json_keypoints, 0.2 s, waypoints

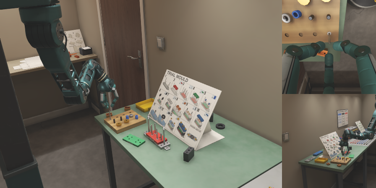R 408 282 117, 0 0 -100, -84 54 0, 19, tips 0 -18 152, 15 9 152, -15 9 152. Base. Camera -147 -954 746, 49 78 -39, 83 -55 -7
{"arm": {"points": [408.5, 281.9, 237.0, 424.5, 271.8, 117.0, 392.0, 292.7, 117.1], "thumb": [0.0, -17.5, 152.4], "index": [15.3, 8.8, 152.2], "middle": [-15.3, 8.8, 152.1]}, "base": [0.0, 0.0, 0.000]}

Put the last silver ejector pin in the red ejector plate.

{"arm": {"points": [408.5, 282.0, 230.9, 424.3, 272.0, 110.9, 392.2, 292.7, 111.0], "thumb": [0.0, -17.6, 152.3], "index": [15.3, 9.1, 152.1], "middle": [-15.3, 9.1, 152.1]}}
